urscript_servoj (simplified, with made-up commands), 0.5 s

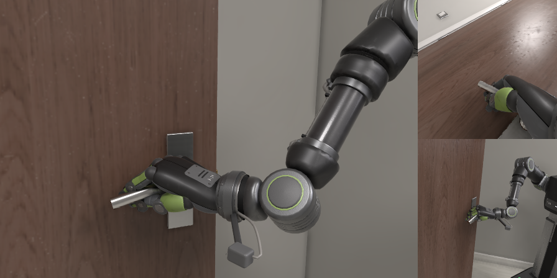R joints 126 0 24 92 41 70 -44, 661 -94 986, 66 -37 -65, 63 -18 75, 0, tips 19 63 105, 25 74 113, 6 48 110, -11 60 110, -26 66 99. Torso joints 746. Camera 564 494 1222, 0 -97 -23, -100 0 1
servoj([2.1976, -0.0065, 0.4131, 1.6038, 0.7121, 1.2173, -0.7705])
rq_move(255)
set_thumb([0.019, 0.063, 0.105])
set_index([0.025, 0.074, 0.113])
set_middle([0.006, 0.048, 0.110])
set_ring([-0.011, 0.060, 0.110])
set_little([-0.026, 0.066, 0.099])
set_torso([0.746])

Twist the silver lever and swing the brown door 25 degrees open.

servoj([2.1417, -0.1138, 0.4940, 1.5519, 0.7551, 1.3786, -0.6955])
set_thumb([0.017, 0.073, 0.098])
set_index([0.024, 0.060, 0.112])
set_middle([0.006, 0.046, 0.108])
set_little([-0.030, 0.067, 0.099])
